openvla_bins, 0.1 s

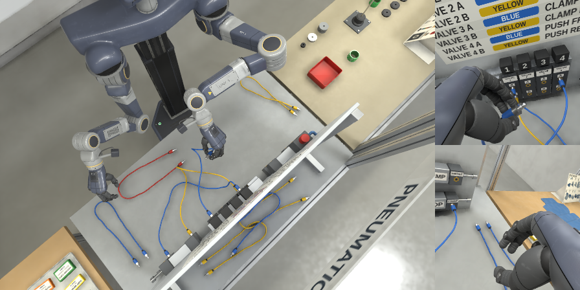R -409 181 1060, 24 44 86, -10 90 -43, 27, tips 15 26 124, 24 68 126, 6 68 125, -10 41 66, -22 39 60. L -31 34 1030, -19 56 81, -82 -54 19, 9, tips 15 -35 124, 24 -59 125, 5 -59 124, -10 -43 56, -22 -42 51. Base. Camera 2173, 0 -24 -97

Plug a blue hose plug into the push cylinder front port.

128 128 128 128 128 128 71 128 128 128 128 128 128 128 128 128 128 128 128 128 128 128 130 126 128 133 120 118 0 128 128 128 128 128 128 128 128 128 128 128 128 128 128 128 128 128 128
